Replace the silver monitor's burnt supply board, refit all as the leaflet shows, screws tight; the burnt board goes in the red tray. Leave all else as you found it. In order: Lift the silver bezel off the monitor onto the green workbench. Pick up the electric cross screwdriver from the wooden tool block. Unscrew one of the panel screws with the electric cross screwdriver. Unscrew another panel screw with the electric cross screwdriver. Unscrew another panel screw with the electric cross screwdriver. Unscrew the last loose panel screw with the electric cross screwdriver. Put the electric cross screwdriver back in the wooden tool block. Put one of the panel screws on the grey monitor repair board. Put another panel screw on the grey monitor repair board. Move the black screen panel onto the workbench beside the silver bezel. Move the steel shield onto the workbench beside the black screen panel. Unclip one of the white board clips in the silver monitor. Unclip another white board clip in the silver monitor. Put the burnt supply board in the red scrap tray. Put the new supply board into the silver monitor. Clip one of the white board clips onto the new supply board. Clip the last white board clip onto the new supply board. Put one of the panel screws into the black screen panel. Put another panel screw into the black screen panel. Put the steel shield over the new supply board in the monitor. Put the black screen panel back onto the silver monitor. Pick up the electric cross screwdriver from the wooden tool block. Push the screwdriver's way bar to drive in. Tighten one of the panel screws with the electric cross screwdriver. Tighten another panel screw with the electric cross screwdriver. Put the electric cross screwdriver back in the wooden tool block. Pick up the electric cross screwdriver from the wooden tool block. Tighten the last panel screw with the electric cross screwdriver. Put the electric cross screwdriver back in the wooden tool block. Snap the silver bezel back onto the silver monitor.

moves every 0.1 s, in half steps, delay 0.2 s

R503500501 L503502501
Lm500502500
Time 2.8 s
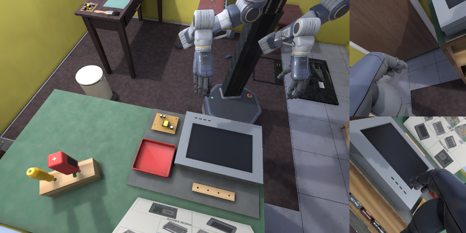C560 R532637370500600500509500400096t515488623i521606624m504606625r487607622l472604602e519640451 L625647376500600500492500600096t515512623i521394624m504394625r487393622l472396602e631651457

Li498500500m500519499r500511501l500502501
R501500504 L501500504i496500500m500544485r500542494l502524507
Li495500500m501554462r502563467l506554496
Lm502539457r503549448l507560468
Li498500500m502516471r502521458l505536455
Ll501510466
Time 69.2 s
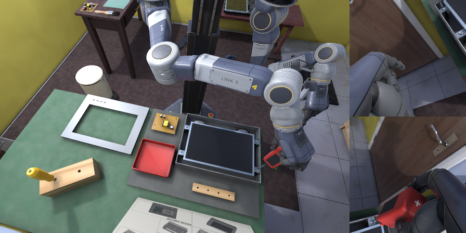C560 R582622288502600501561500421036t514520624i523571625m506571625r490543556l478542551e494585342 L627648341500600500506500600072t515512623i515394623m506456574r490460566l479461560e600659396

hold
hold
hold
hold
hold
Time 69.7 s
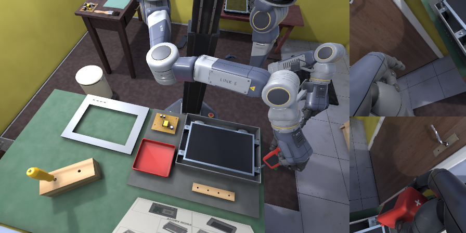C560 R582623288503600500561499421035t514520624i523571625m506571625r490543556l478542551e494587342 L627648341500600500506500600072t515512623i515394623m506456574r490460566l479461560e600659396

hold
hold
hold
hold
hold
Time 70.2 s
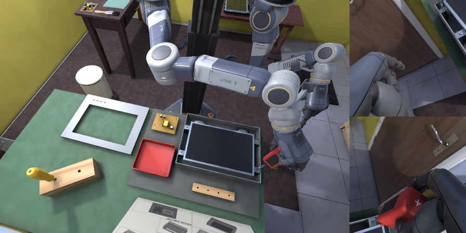C560 R582623288503600500561499421035t514520624i523571625m506571625r490543556l478542551e494587342 L627648341500600500506500600072t515512623i515394623m506456574r490460566l479461560e600659396

hold
hold
hold
hold
hold
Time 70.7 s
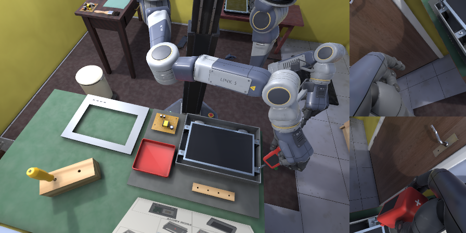C560 R582623288503600500561499421035t514520624i523571625m506571625r490543556l478542551e494587342 L627648341500600500506500600072t515512623i515394623m506456574r490460566l479461560e600659396

hold
hold
hold
hold
hold
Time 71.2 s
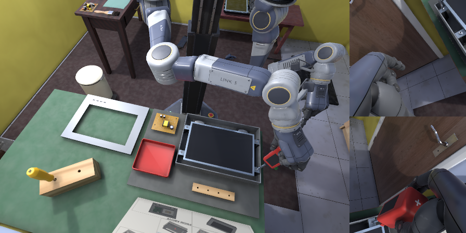C560 R582622288503600500561499421035t514520624i523571625m506571625r490543556l478542551e494586342 L627648341500600500506500600072t515512623i515394623m506456574r490460566l479461560e600659396

hold
hold
hold
hold
hold
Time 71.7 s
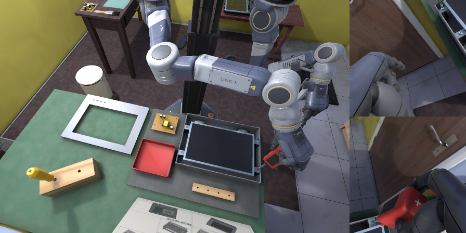C560 R582622288503600500561498421035t514520624i523571625m506571625r490543556l478542551e494586342 L627648341500600500506500600072t515512623i515394623m506456574r490460566l479461560e600659396

hold
hold
R496518501
R496500501
R498478507
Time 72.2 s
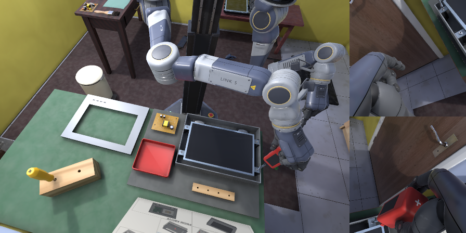C560 R582622288503600500561499421035t514520624i523571625m506571625r490543556l478542551e494586342 L627648341500600500506500600072t515512623i515394623m506456574r490460566l479461560e600659396

R504464530
R511460560
R512476581e491482499
R515490588e491486499 Le501498497
R518500587e498492501
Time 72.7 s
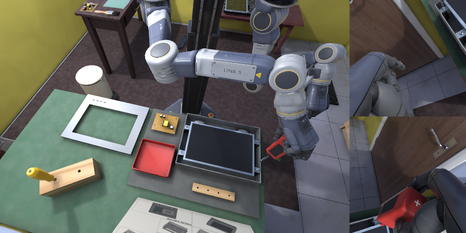C560 R584616296502600501561499421036t514520624i523571625m506571625r490543556l478542551e494584342 L627648341500600500506500600072t515512623i515394623m506456574r490460566l479461560e600659396

R518502581e503494501
R511514560
R507520536
R502516516
R498506507
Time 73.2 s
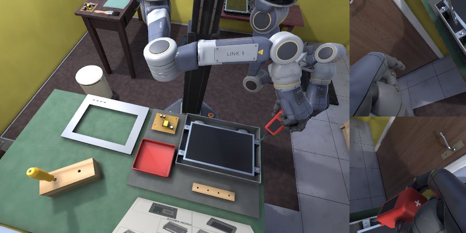C560 R588617316502600501561499420036t514520624i523571625m506571625r490543556l478542551e492582342 L628648341500600500506500600072t515512623i515394623m506456574r490460566l479461560e600659396

hold
hold
hold
hold
hold
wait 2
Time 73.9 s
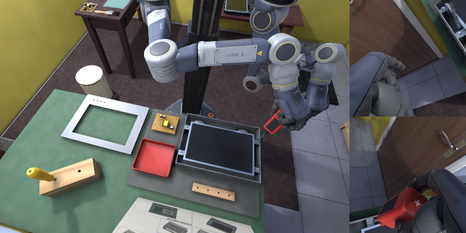C560 R588619317502600501561499421036t514520624i523571625m506571625r490543556l478542551e493583342 L627648341500600500506500600072t515512623i515394623m506456574r490460566l479461560e600659396

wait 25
Rt505539485i499480494
hold
hold
hold
hold
hold
hold
hold
hold
hold
hold
hold
hold
hold
hold
hold
hold
hold
hold
hold
hold
hold
R499512503
R499524504502500499500
R498528505
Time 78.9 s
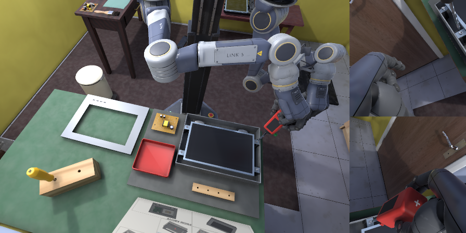C560 R588619317502600501561499421036t515520624i524571625m506571625r490543556l478542551e493583342 L627648341500600500506500600072t515512623i515394623m506456574r490460566l479461560e600659396

R497524503
R495522504500500500500
hold
hold
hold
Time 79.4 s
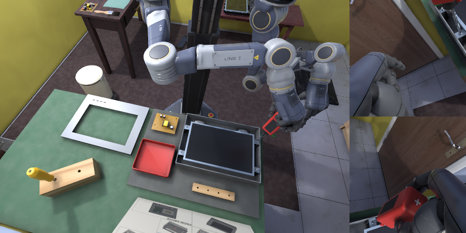C560 R588622317504600501561499421035t515520624i524571625m506571625r490543556l478542551e492586341 L627648341500600500506500600072t515512623i515394623m506456574r490460566l479461560e600659396

hold
hold
hold
hold
hold
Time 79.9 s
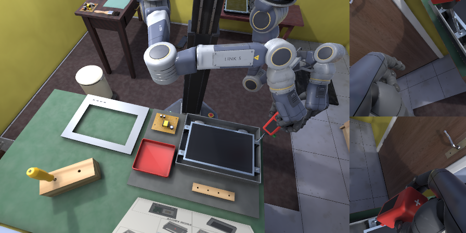C560 R588622317504600501561499421035t515520624i524571625m506570624r490543556l478542551e492586341 L627648341500600500506500600072t515512623i515394623m506456574r490460566l479461560e600659396

hold
hold
hold
hold
hold
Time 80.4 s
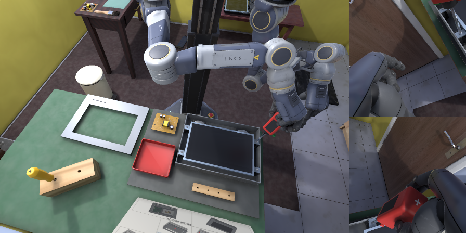C560 R588622317504600501561499421035t515520624i524571625m506570624r490543556l478542551e492586341 L627648341500600500506500600072t515512623i515394623m506456574r490460566l479461560e600659396

hold
hold
hold
R496526501
hold
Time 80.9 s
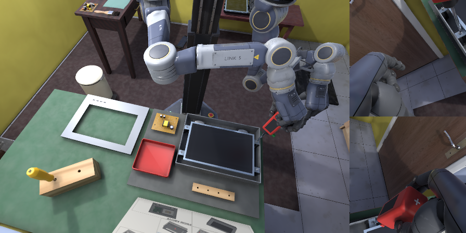C560 R588622317504600501561499421035t515520624i524571625m506570624r490543556l478542551e492586341 L627648341500600500506500600072t515512623i515394623m506456574r490460566l479461560e600659396

hold
hold
hold
hold
hold
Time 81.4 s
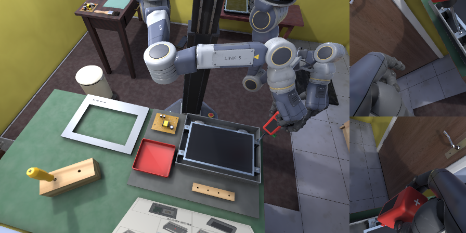C560 R588622317504600501561498421035t515520624i524571625m506570624r490543556l478542551e492586341 L627648341500600500506500600072t515512623i515394623m506456574r490460566l479461560e600659396

hold
hold
R498516505
hold
hold
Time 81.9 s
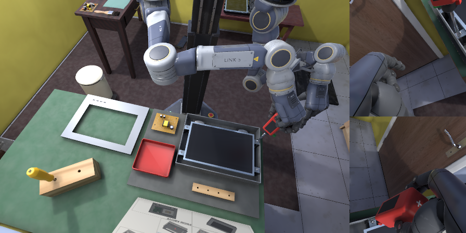C560 R588623317504600502561499420035t515520624i524571625m506570625r490543556l478542551e492586341 L627648341500600500506500600072t515512623i515394623m506456574r490460566l479461560e600659396

hold
hold
R497498503
R497486503
R498476501e504478501
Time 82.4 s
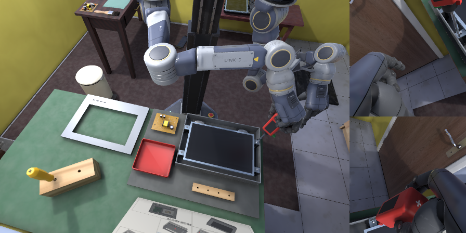C560 R588623317503600502561499421035t515520624i524571625m506570625r490543556l478542551e492587341 L627648341500600500506500600072t515512623i515394623m506456574r490460566l479461560e600659396

R497472499
R496482501
hold
hold
hold
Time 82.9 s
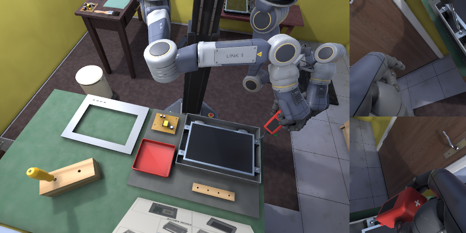C560 R588619317503600502561500421036t515520624i524571625m506570625r490543556l478542551e492583342 L627648341500600500506500600072t515512623i515394623m506456574r490460566l479461560e600659396

hold
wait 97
Rt503540485m500479491
hold
hold
hold
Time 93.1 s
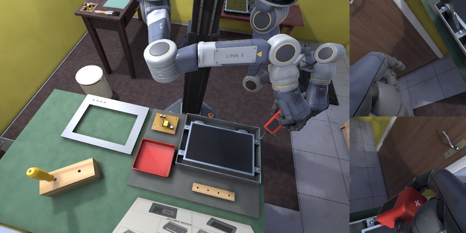C560 R588619317503600502561500421036t515520624i524571625m506570625r490543556l478542551e492583342 L627648341500600500506500600072t515512623i515394623m506456574r490460566l479461560e600659396

hold
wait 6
Rt505540485
hold
hold
hold
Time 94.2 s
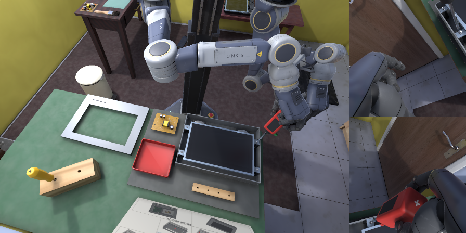C560 R588619317503600502561500421035t515520624i524570625m508570625r490543556l478542551e492583342 L627648341500600500506500600072t515512623i515394623m506456574r490460566l479461560e600659396

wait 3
R479486507500502500500
R455476512500504500500
R428480517498508501500
R408494522500510500500t506540485e421494499
R401498525500510500500e414496503
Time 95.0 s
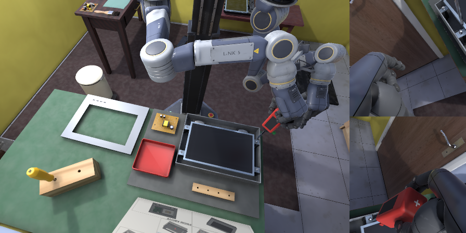C560 R584616317503600502560500420035t515520624i524570625m508570625r490543556l478542551e489583341 L628648341500600500506500600072t515512623i515394623m506456574r490460566l479461560e600659396

R399500526501510502500e418502508
R401500527501510502500e414502514
R401500527501510502500e416500520
R401500527501510502500e411504525
R401500525500510500500e414506533
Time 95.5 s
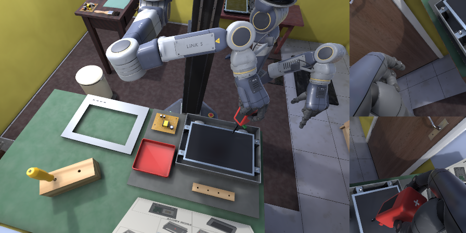C560 R558616323503600500552499414036t517520624i524570625m508570625r490543556l478542551e465583343 L627648341500600500506500600072t515512623i515394623m506456574r490460566l479461560e600659396

R399502526503510501500e414510539
R401500525503510501500e419508546
R403500524501510502500e417508553
R407502525500510500500
R430512519500508500500
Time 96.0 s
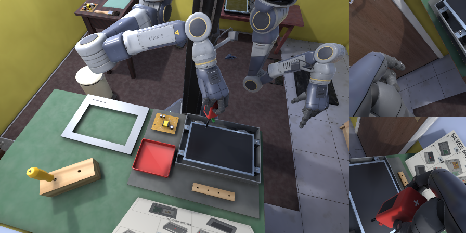C560 R531616329503600500543499410036t517520624i524570625m508570625r490543556l478542551e441585352 L627648341500600500506500600072t515512623i515394623m506456574r490460566l479461560e600659396

R456522514501504502500
R481516507501502502500
hold
hold
hold
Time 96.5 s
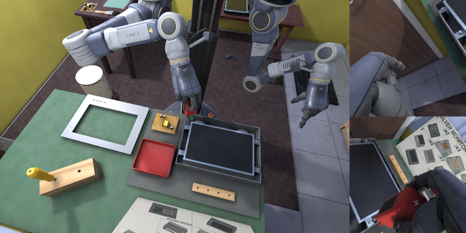C560 R514619333502600500537499407036t517520624i524570625m508570625r490543556l478542551e427590364 L627648341500600500506500600072t515512623i515394623m506456574r490460566l479461560e600659396

hold
Rt503540485i497482495m497479491
hold
hold
hold
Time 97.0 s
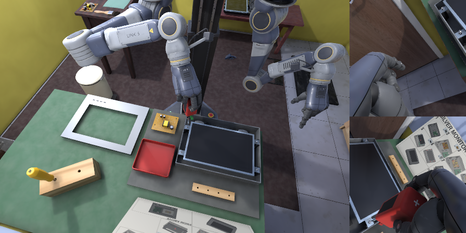C560 R514619333502600500537499407036t517520624i524571625m507570625r490543556l478542551e428590363 L627648341500600500506500600072t515512623i515394623m506456574r490460566l479461560e600659396

hold
Rt502540485i499481494m501481491
hold
hold
hold
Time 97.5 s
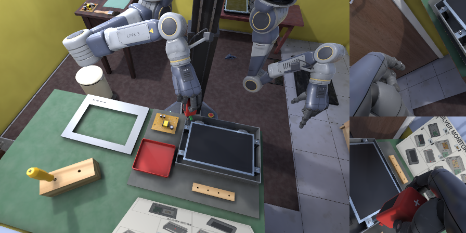C560 R514619333502600500537499407035t517520624i523571625m505570624r490543556l478542551e428590363 L627648341500600500506500600072t515512623i515394623m506456574r490460566l479461560e600659396

hold
Rt501540486i498482495m499480492
hold
hold
hold
hold
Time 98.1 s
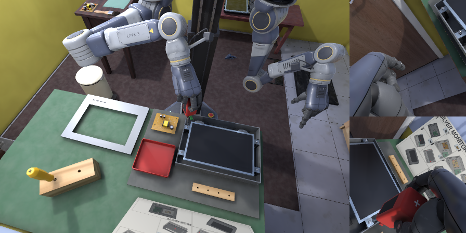C560 R514619333502600500537499407036t516520624i523571625m506570625r490543556l478542551e428590363 L627648341500600500506500600072t515512623i515394623m506456574r490460566l479461560e600659396

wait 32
Rt502540485i499482495m500479491
hold
hold
hold
hold
